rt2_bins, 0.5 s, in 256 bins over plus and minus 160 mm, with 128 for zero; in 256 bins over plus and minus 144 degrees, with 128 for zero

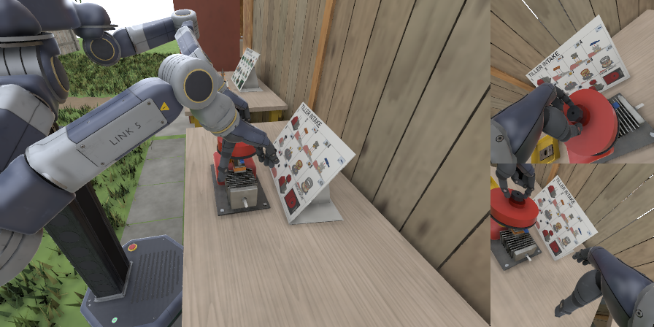R 463 -289 320, 0 1 -100, 91 42 0, 96, tips 15 -12 123, 21 106 124, 4 107 126, -13 107 122, -28 105 102. L 501 12 278, 0 -1 -100, -100 -2 0, 23, tips 15 -22 124, 15 -74 126, 6 -44 63, -10 -42 56, -22 -41 51. Base. Camera 380 -688 606, 18 81 -56, 98 -20 1

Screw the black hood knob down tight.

0 128 128 128 128 128 128 0 128 128 128 128 128 128 128 128 128 128 128 128 128 128 128 129 128 128 128 128 173 212 128 124 128 128 134 128 128 128 137 128 129 136 129 130 135 128 128 128
